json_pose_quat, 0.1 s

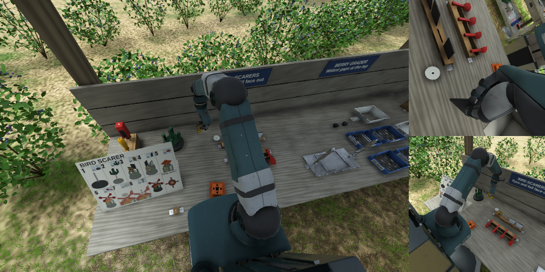R 588 70 182, 20 26 -94, -86 -42 -30, 0, tips 15 32 125, 22 45 119, 5 45 117. Base. Camera 13 160 852, 59 -11 -80, -17 -98 0
{"arm": {"position": [0.588, 0.070, 0.182], "rotation": [0.165, -0.843, 0.511, -0.020], "gripper": 0.000, "thumb": [0.015, 0.032, 0.125], "index": [0.022, 0.045, 0.119], "middle": [0.005, 0.045, 0.117]}, "base": [0.000, 0.000, 0.000]}

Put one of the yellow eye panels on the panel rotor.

{"arm": {"position": [0.587, 0.126, 0.189], "rotation": [0.154, -0.872, 0.465, 0.010], "thumb": [0.016, 0.046, 0.121], "index": [0.020, 0.040, 0.116], "middle": [0.005, 0.040, 0.113]}}
